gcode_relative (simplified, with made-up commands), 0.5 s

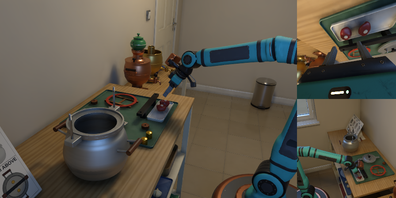R 606 -200 93, 49 -7 -87, 14 99 0, 62. Camera 414 994 601, 22 -88 -42, -97 -26 4

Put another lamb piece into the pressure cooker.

G91 G1 X9.5 Y1.9 Z-38.3 A-0.6 B-3.9 C1.5 S62.5
